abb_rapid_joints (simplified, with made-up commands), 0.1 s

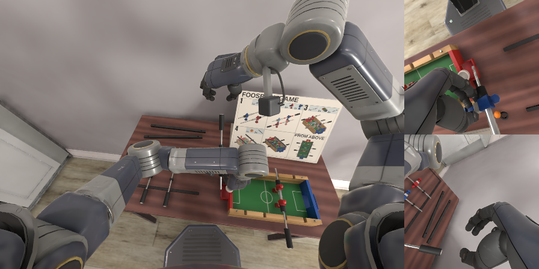R joints 36 93 -53 111 84 -85 -9, 440 -54 437, 42 -11 -90, 25 97 0, 30, tips 15 25 124, 24 70 125, 7 70 125, -10 40 66, -21 39 59. L joints -15 57 -74 91 44 -106 -78, 351 -98 159, 74 9 -66, 66 10 75, 6, tips 9 -33 124, 25 -54 125, 5 -54 123, -10 -42 57, -21 -38 54. Torso joints 650. Base. Head 0 53. Camera 108 -2 703, 60 0 -80, 0 -100 0
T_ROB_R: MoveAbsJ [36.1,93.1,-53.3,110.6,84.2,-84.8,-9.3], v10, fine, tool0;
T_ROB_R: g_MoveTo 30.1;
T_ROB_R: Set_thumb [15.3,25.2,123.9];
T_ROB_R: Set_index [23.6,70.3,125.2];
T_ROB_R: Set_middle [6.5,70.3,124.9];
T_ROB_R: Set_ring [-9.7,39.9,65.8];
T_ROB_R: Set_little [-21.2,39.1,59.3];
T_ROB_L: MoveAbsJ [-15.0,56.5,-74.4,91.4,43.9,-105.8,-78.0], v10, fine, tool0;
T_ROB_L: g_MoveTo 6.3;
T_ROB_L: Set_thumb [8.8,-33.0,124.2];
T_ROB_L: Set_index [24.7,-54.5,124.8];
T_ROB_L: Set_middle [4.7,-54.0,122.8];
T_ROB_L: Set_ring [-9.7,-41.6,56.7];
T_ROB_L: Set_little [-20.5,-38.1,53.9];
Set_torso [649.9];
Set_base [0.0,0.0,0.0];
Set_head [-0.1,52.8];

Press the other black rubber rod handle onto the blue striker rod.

T_ROB_R: g_MoveTo 29.4;
T_ROB_R: Set_thumb [15.3,26.9,123.9];
T_ROB_R: Set_index [23.6,70.5,124.9];
T_ROB_R: Set_middle [6.0,69.4,124.9];
T_ROB_R: Set_ring [-10.6,40.0,65.8];
T_ROB_R: Set_little [-20.9,39.1,59.3];
T_ROB_L: MoveAbsJ [-20.7,57.8,-68.2,83.9,51.7,-104.6,-81.6], v300, fine, tool0;
T_ROB_L: g_MoveTo 0.0;
T_ROB_L: Set_thumb [21.6,-71.7,105.9];
T_ROB_L: Set_index [20.0,-38.6,117.7];
T_ROB_L: Set_middle [4.7,-42.0,117.0];
T_ROB_L: Set_ring [-9.9,-41.3,56.5];
T_ROB_L: Set_little [-20.2,-38.1,53.9];
Set_base [0.1,0.1,0.0];
